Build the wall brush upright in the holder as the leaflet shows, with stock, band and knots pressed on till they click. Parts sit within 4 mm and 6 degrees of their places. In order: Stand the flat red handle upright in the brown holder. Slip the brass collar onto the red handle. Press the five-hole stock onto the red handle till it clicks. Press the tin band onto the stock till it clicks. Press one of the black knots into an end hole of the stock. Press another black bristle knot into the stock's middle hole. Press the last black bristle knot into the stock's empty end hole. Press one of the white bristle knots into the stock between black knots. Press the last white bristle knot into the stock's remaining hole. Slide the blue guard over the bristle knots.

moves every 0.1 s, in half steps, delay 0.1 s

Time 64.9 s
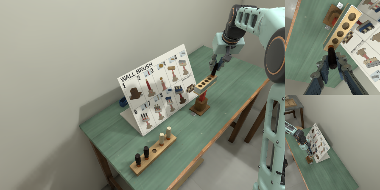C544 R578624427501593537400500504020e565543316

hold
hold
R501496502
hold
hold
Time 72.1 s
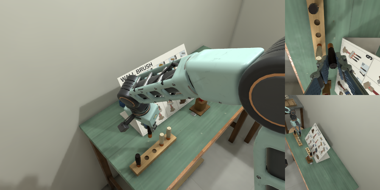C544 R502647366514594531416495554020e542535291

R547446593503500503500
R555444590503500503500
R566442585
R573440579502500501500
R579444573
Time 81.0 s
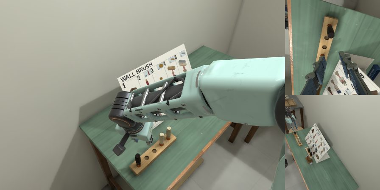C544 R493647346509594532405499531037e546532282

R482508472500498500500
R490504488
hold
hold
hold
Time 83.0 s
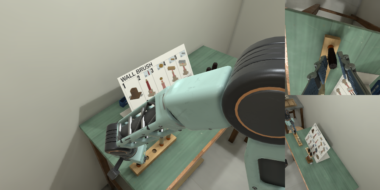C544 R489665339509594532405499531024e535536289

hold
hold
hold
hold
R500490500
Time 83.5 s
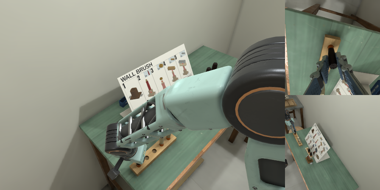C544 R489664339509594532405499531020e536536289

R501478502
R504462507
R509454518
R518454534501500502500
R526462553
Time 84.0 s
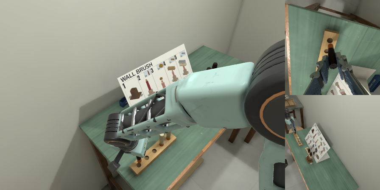C544 R490656342509594532405498531020e540534286

R531470564502502501500
R533474572502502501500
R541474578502502501500
R548470582502504501500
R556462586502504501500
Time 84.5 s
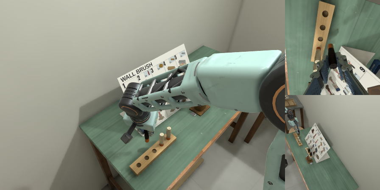C544 R500648361508594533405496532020e545533287

R563454588502504501500
R570450586504504501500
R576448582504506499500
R578446575502508499500
R583446572501508498500
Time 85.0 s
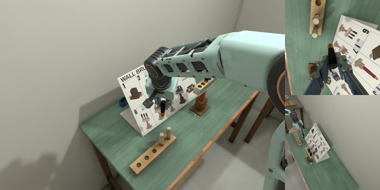C544 R518635383508593535407495536020e550533289

R588448566501508498500
R590450561501510498500
R594454560499512498500
R596462558499514498500
R590474551497516497500
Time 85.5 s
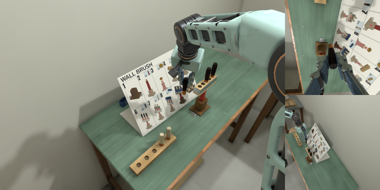C544 R543621400513594533411496545020e553534294

R579482544497514497500
R557492532499510496500
R535498519499508496500
R517500508
hold
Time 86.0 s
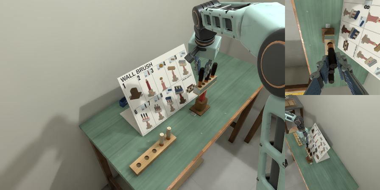C544 R559618409518594529416499554020e554537303

hold
hold
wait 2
R500502500
R500506500
R498510501
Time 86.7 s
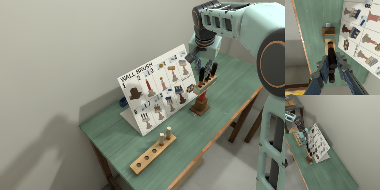C544 R559618409518594529416500554020e554537304

R498510501
R500510500
R500510500
R500512500
R500512500
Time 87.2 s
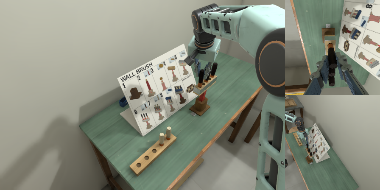C544 R559621409518594529416500554020e554537304

R500510500
R500510500
R500510500
R500510500
R500510500
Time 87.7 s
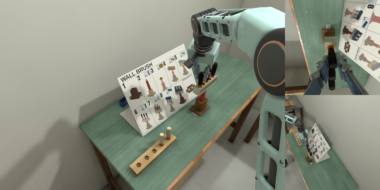C544 R559624409518594529416500554020e554537305

R500512500
R500516500
R500520500
R502524501
R502528501
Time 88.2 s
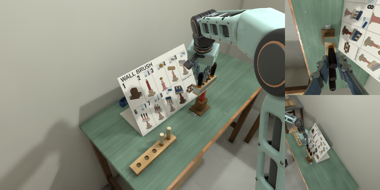C544 R558624409518594530416499554020e554537305

R502532501
R501502504500500500500
R503502503498500501500
hold
hold
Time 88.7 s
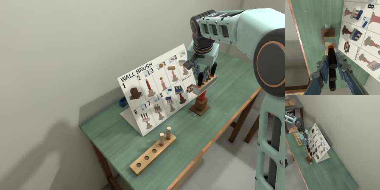C544 R558624410519594530416499554020e554537305

hold
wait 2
R501498498
R501494498
hold
hold
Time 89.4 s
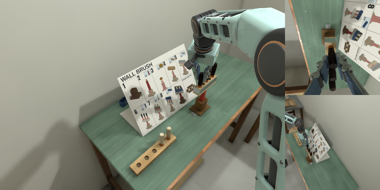C544 R559624409518594530416499554020e554537304

hold
hold
R500500500500500500512
hold
hold
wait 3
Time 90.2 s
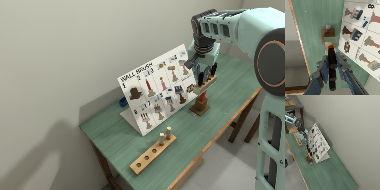C544 R559624409518594530416499554020e554537305

hold
hold
hold
hold
R500490500
R500476500
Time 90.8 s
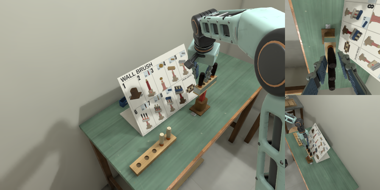C544 R559624409518594530416499554032e554537304

R498458499
R495446497
R485452485
R471472471498500501504
R452508456
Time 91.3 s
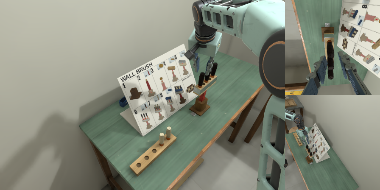C544 R557613408518594530416499554032e554536301

R440542444501500502500
R435566440
R434578438
R437580439498500501500
R438578437
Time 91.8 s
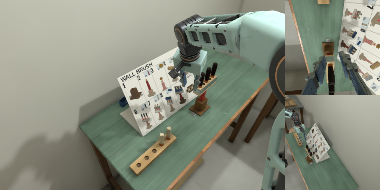C544 R542625394517594530416498554036e552533293

R441570432
R445564431
R450556433499500498500
R456548442
R468534459
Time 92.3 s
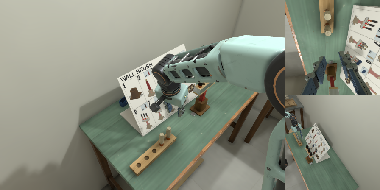C544 R526644376518594530416499554036e549533289

R482522474
R490510488
hold
R500500500
hold
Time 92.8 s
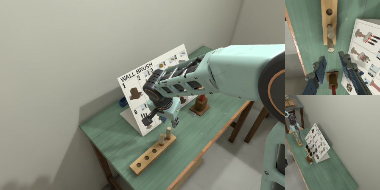C544 R521649369518594530416499554036e547533289

R500502500
R500510500
R502522501
R502540501
R501554502
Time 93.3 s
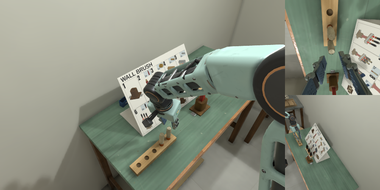C544 R522652370518594529416499554036e546533290

R500554500
R499546498
R500530500500500500500
R500516500
R500506500
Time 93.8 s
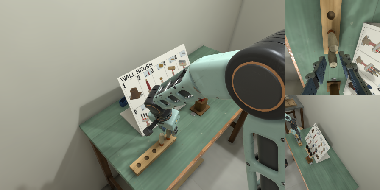C544 R522664370518594529416500554036e541536297

hold
hold
R500500500500500500474
hold
hold
hold
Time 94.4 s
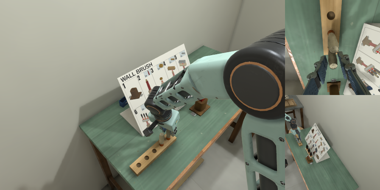C544 R522664370518594529416499554025e541537297

hold
hold
hold
hold
R500490500
R501476504
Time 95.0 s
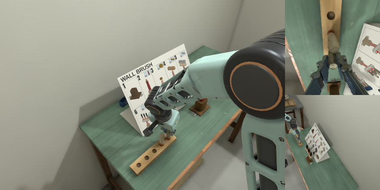C544 R522664370518594529416499554020e541537297

R506456513501502502500
R512442528
R520432548501502504500
R528426569502502506500
R536422583504504507500
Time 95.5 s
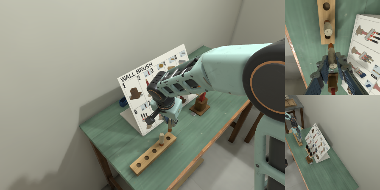C544 R524652376517594529417498555020e546534294

R540422588504506507500
R542420588504506505500
R544418587504506505500
R545416583504506505500
R547416576503506503500e516510535
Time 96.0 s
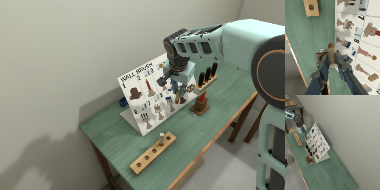C544 R535630398512594531420491559020e550535298

R550414571502506501500
R557416567500508500500
R563416561499510498500
R571422552499512496500
R581434537498514492500
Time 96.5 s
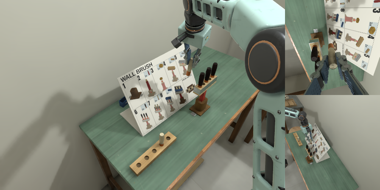C544 R549607417513595530424490564020e553540310

R588454523497514488500
R577484509497512488500
R565510500497510490500
R541534497498508492500
R518548499
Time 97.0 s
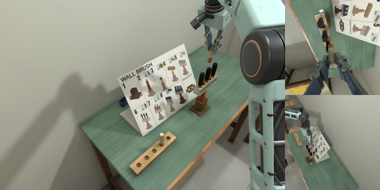C544 R570598422523594525431498572020e556545318

R504556499
R502558499
R500554500
R498546501
R498534499
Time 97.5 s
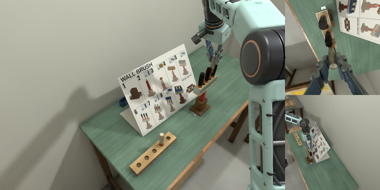C544 R572612422526594524433500574020e555544318

R499522498
hold
hold
hold
hold
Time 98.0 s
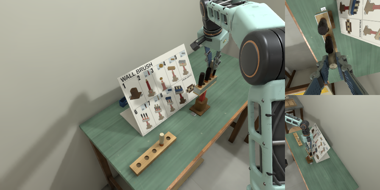C544 R572617422526594524433499574020e555545318

R500502500
R500506500
R498508501
R498510501
R500512500
R500512500
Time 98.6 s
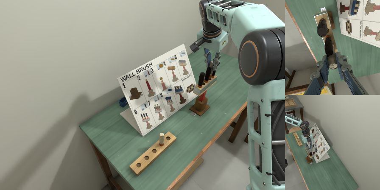C544 R572619422526594524433499574020e555545319

R500510500
R500510500
R500510500
R500510500
R500508500
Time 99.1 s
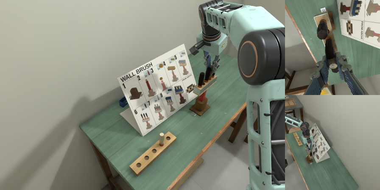C544 R572622422526594524433499574020e555545319

R500510500
R500510500
R500510500
R500512500
R500516500
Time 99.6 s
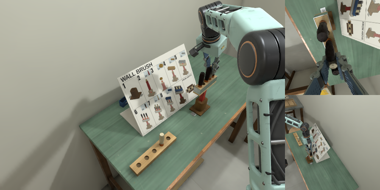C544 R572624422526593525433499574020e555545319

R500520500
R499524498
R498528499
R498532499
R498536499
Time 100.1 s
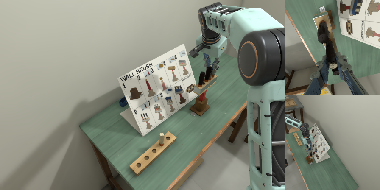C544 R572624422526593526433498574020e555545319

R499502502498500501500
R498502501496500501500
hold
hold
hold
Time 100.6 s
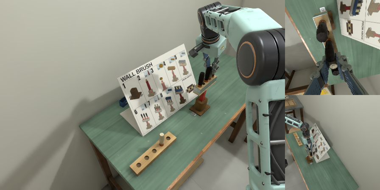C544 R572624422526593525432499574020e554545319

R500502500
R499502498
R499502496496500501500
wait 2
R500498500
R500494500
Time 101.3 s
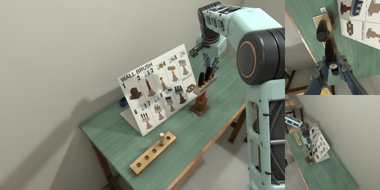C544 R572624422526593524432500574020e554545319

hold
R499494498
hold
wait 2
R500498500
R500500500500500500511
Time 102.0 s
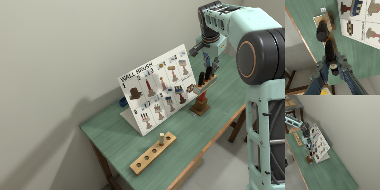C544 R572623422526594524432500574020e554545319

hold
hold
hold
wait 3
R502490499
R500478500
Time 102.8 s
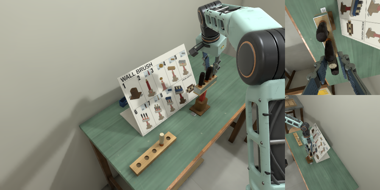C544 R572623422526593524432500574031e554545319

R499456498
R495440495500498500500
R480436481499492502500
R462442467499484502505
R440460451500476500500
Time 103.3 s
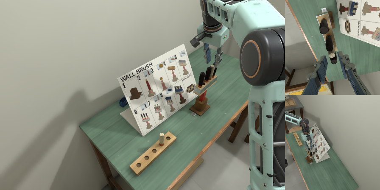C544 R570611420525594524431500572031e555543316

R424484437500470500500
R416514431498468501500
R416538431498468501500
R419558436498472501500
R425570436498478501500
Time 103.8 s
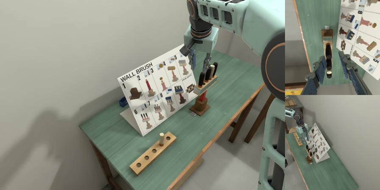C544 R551610404517594530414499551036e554535298

R430578437498482501500
R433580434498484501500
R433578428498488501500
R437574425499492502500
R438568422501492502500
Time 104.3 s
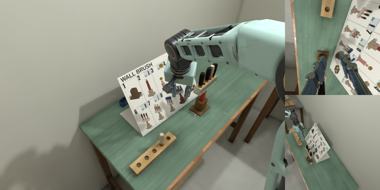C544 R532631386512594532407500536036e553532289

R439562418501494502500
R444550422
R454540432498498501500
R465530452498498501500
R477520469
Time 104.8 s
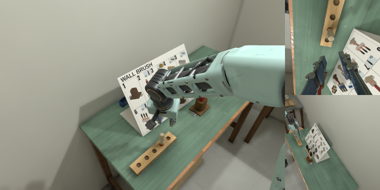C544 R517647366510594533405499532036e551531284

R490510486
R499502496
hold
hold
R500510500500498500500
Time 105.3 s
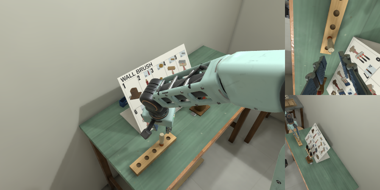C544 R514649362510594533405499532036e550531284

R500522500
R500540500
R501552502
R501554502
R500546500
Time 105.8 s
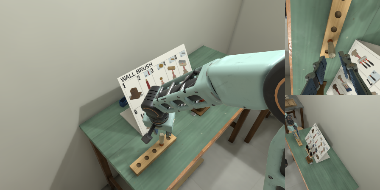C544 R514657362510594533405499531036e547533288

R499530498
R500516500
R500506500
hold
hold
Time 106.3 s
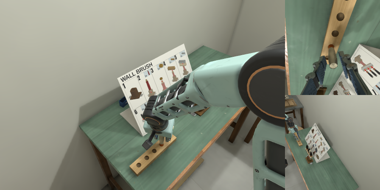C544 R514664362510594533405499531036e543535293

R500500500501500502474
hold
hold
hold
hold
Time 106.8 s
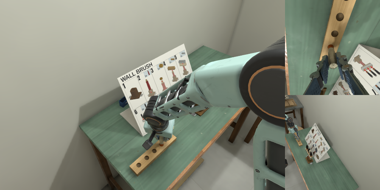C544 R514664362509594533405498531021e543534293

hold
hold
hold
R500490500
R501476502
R504458515
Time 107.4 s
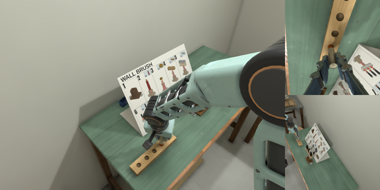C544 R514664362509594533405498531020e544534292

R511446532502504499500
R518436555502508501500
R524432576502512501500
R530432591501514502500
R533434594503514503500
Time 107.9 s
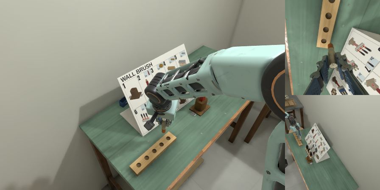C544 R517649373510594533407497536020e548533290

R538430595503514503500e511506530
R542426590503514503500
R547424584502516501500
R551422577502516501500
R556420571502516501500
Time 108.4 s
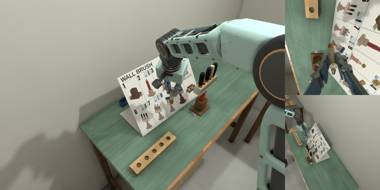C544 R528629398512594533413494548020e550535298

R561418566502516499500
R568416557502518499500
R573418546500518500500
R581424527499520496500
R582438512498522494500
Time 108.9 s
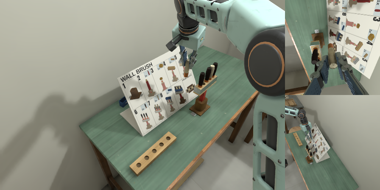C544 R545606414516594531421493561020e552538307

R572466498496518495500
R560494491497514497500
R535524492497510497500
R517544493
R504556499499502498500
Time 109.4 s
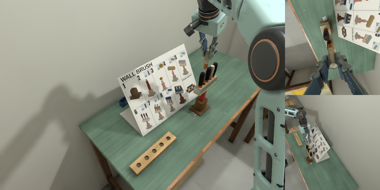C544 R562600414523594525431498573020e554539310

R502558499
R500554500
R498548501
R498532499
R499520498
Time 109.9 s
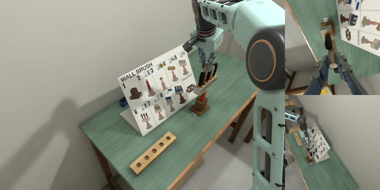C544 R563614414524594525432498573020e554540310

R500508500
R500504500
hold
hold
hold
